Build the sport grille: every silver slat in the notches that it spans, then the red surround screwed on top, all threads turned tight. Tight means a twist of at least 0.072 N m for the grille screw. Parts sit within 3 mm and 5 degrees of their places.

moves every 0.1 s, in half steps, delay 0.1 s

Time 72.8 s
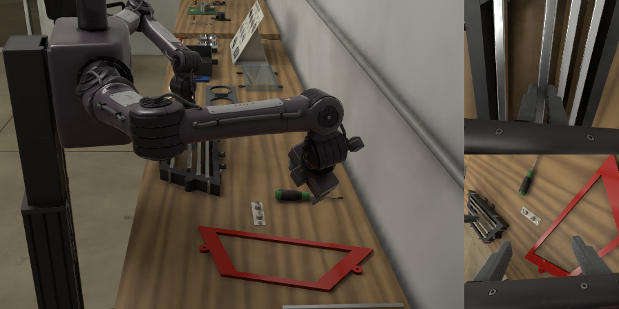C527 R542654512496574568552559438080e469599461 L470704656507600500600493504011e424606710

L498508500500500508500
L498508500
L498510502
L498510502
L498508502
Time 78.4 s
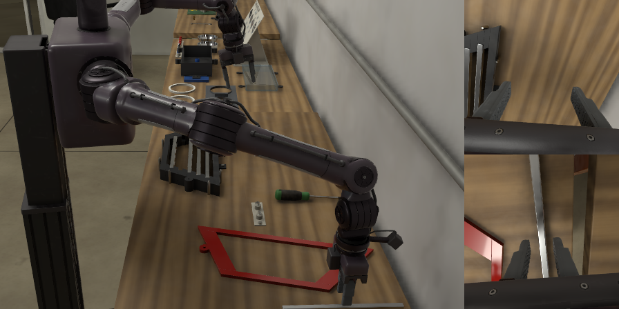C527 R564706477500600500504500400030e493607482 L512663702519598500596481520080e425592708

R498510502e508514510
R498502502e504508511
hold
hold
hold
hold
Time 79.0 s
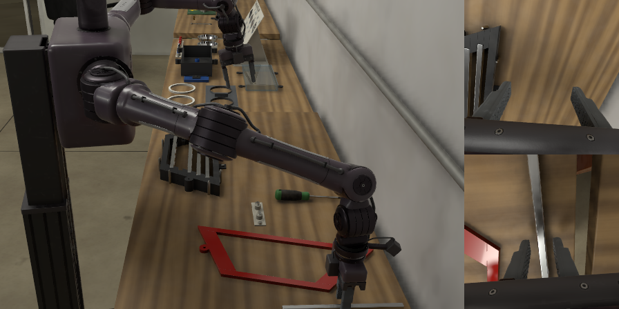C527 R564708477500600500505500400030e494610483 L512663702519598500596481520080e425592708

R496506501
R496512501
R496514499
R498510500
hold
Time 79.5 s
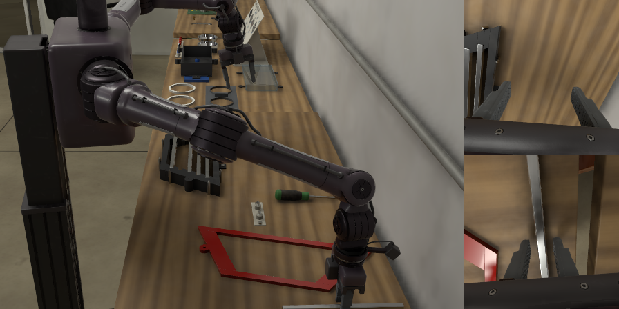C527 R564711477500600500504500400030e494611483 L512663702519598500596481520080e425592708

hold
R496498501500500500470
hold
hold
hold
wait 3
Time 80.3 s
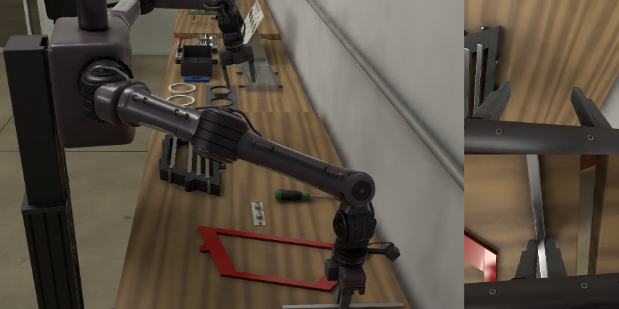C527 R564712478500600500505500400012e494612484 L512663702519598500596481520080e425592708

hold
R496496499
R496482499
R495464503
R491444514
R484430527500496500500
